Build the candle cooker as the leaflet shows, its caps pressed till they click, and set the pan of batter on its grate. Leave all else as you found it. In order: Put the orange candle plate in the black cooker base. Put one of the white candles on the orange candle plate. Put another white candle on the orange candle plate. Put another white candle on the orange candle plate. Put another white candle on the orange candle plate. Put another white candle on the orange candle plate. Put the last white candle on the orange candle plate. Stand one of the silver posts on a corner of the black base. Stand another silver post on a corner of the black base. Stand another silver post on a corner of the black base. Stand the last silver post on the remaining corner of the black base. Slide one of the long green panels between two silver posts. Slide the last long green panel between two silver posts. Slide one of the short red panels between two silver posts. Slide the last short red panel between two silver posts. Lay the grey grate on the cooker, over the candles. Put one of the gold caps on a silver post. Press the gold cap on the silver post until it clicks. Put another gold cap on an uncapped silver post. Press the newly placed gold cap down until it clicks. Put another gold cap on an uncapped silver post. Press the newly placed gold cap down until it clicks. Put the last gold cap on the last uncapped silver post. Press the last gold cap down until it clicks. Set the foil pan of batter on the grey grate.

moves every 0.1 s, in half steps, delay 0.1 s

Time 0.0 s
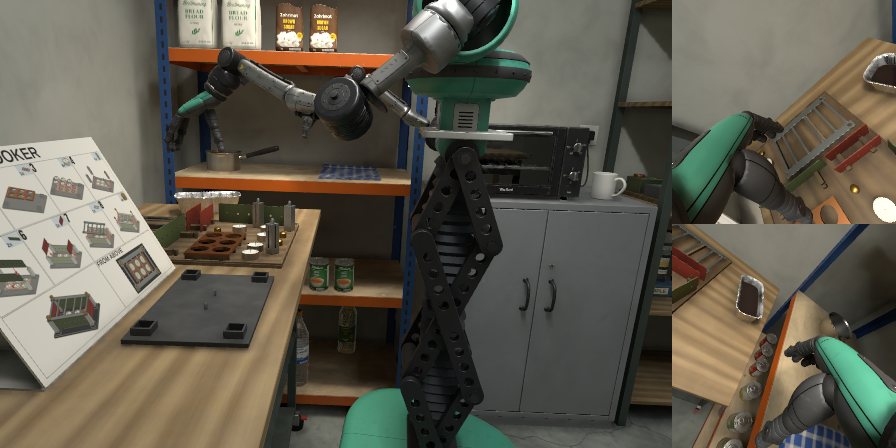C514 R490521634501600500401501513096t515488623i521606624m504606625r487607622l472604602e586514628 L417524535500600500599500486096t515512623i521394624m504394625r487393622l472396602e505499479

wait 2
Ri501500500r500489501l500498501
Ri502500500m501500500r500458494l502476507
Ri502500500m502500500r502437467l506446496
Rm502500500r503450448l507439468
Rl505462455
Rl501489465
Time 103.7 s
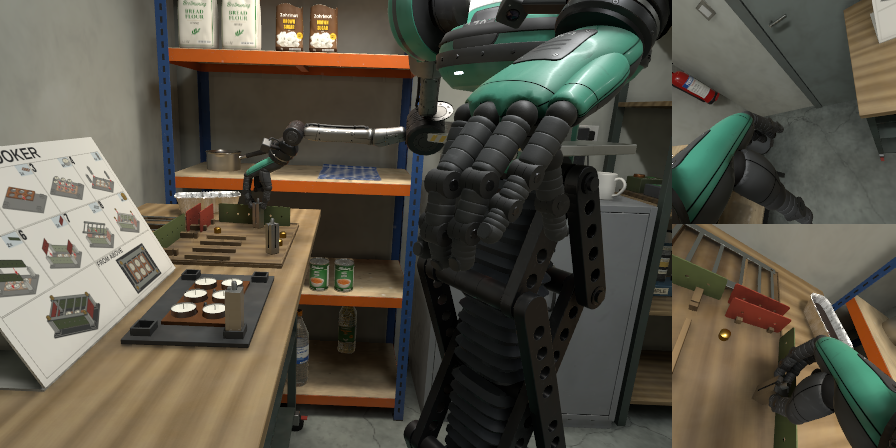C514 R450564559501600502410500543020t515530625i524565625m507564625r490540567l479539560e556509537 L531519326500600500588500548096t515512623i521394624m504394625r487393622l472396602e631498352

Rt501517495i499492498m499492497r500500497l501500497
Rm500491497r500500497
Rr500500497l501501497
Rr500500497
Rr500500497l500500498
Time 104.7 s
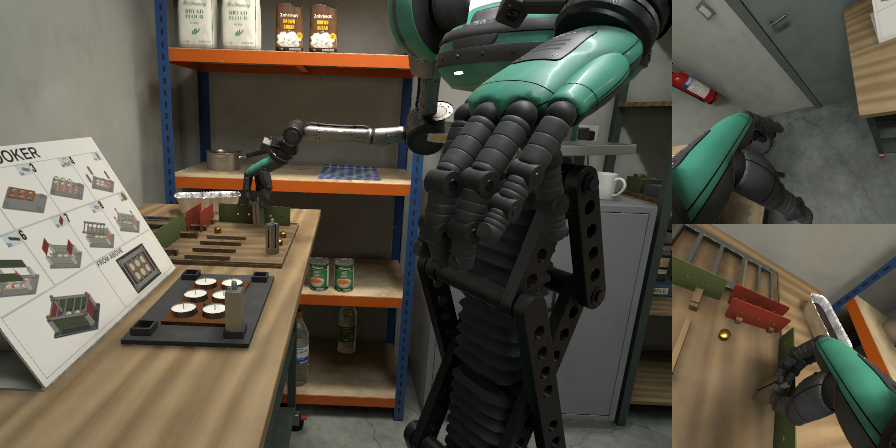C514 R450561559500600502410500543017t516532624i524564625m506564625r490541558l479541552e557508538 L531519326500600500588500548096t515512623i521394624m504394625r487393622l472396602e631498352

R508430457500494500500r499501499l500501499
R513438431500492498500
R516454413500488498500
R517470403500486500500r500502499e517502494
R517482399498486500500e515504492
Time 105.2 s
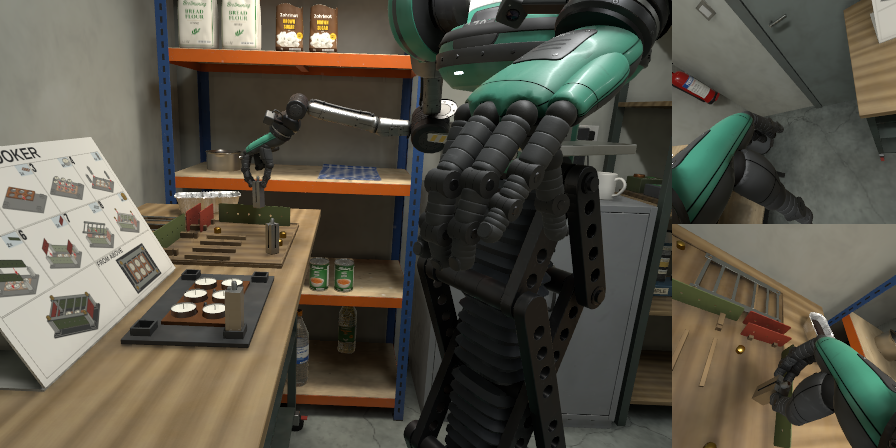C514 R453546543500600502407500536017t516532624i524564625m506564625r490542556l478542551e561508537 L531519326500600500588500548096t515512623i521394624m504394625r487393622l472396602e631498352

R520492398498486500500e510508485
R518496397498486500500e506510483
R518498397498486500500e502510482
R518498395500486500500e496512481
R518500395500486500500e494512481
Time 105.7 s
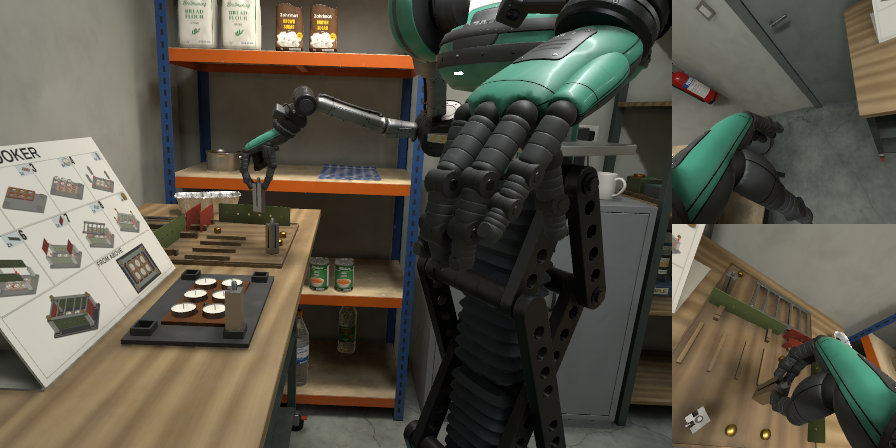C514 R458544515500600502403499524017t516532624i524564625m506564625r490543556l478542551e562511533 L531519326500600500588500548096t515512623i521394624m504394625r487393622l472396602e631498352

R518500397498486500500e488514480
R517498399498486500500
R518500397498486500500
R518502397498486500500
R518506397500486500500
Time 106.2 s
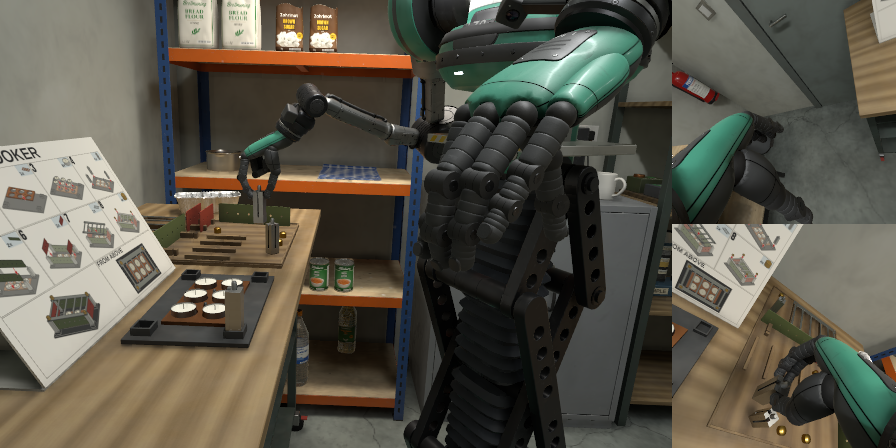C514 R463544487500600501401499511017t516532624i524564625m506564625r490543556l478542551e559515526 L531519326500600500588500548096t515512623i521394624m504394625r487393622l472396602e631498352

R518514397500486500500
R517522401498488498500
R513536415498490500500
R511548431498490500500
R507552459
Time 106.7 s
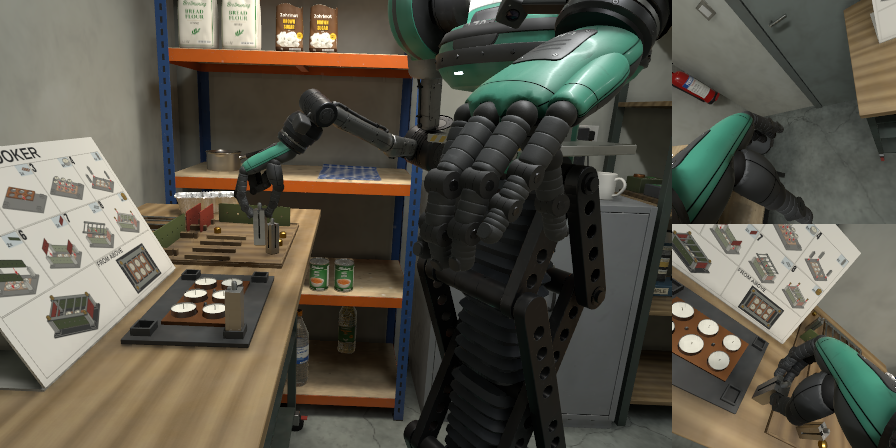C514 R468551462500600501400500500017t516532624i524564625m506564625r490543556l478542551e555520517 L531519326500600500588500548096t515512623i521394624m504394625r487393622l472396602e631498352

R502544482e502500500
R500526498
hold
hold
hold
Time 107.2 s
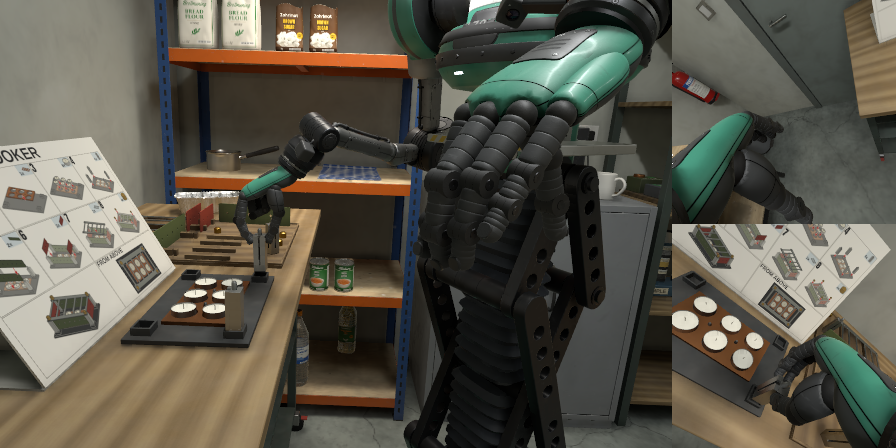C514 R469559458500600500400500498017t516532624i524564625m506564625r490543556l478542551e555519517 L531519326500600500588500548096t515512623i521394624m504394625r487393622l472396602e631498352

R500500498500498500500
R500502498500498502500
R500504498499496504500
R502508498
R502510500
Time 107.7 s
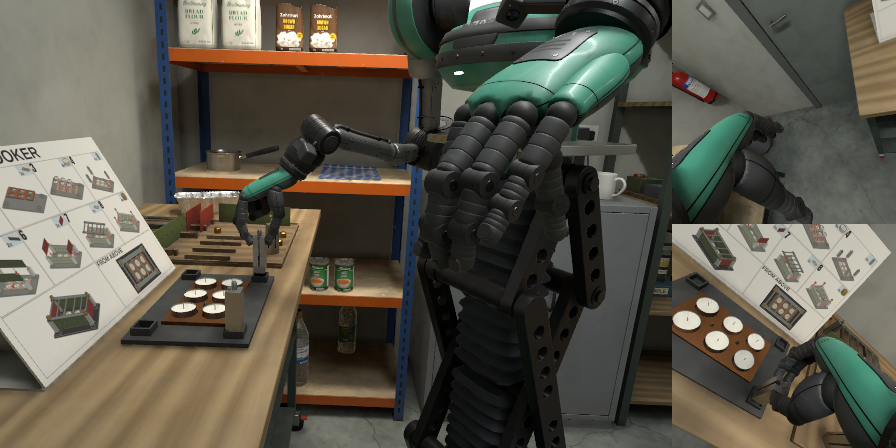C514 R469560457498600500400498496017t516532624i524564625m506564625r490543556l478542551e556519518 L531519326500600500588500548096t515512623i521394624m504394625r487393622l472396602e631498352

R500510500
R500510500
R500510500
R500510500
R500508500
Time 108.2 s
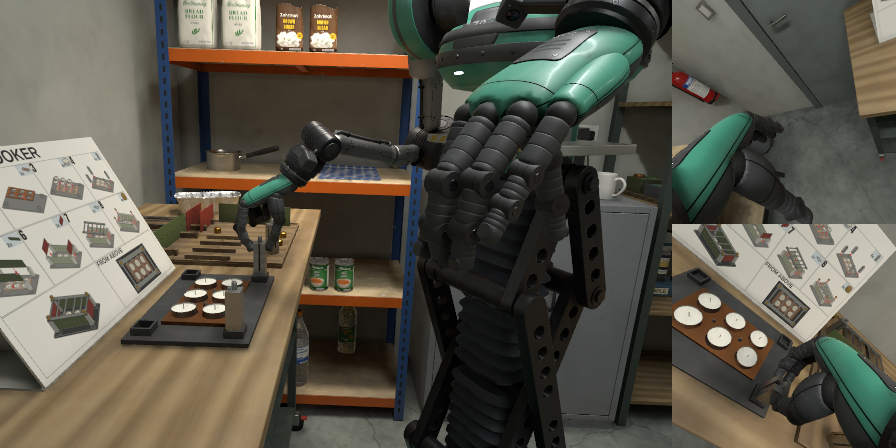C514 R469563457498600500400498496017t516532624i524564625m506564625r490543556l478542551e556519517 L531519326500600500588500548096t515512623i521394624m504394625r487393622l472396602e631498352

hold
hold
Rt500514496i499492498m500492497
Rt500507498i499496499m500496499
Rt501500500i500501500m499500500
Rt500499500m500501500
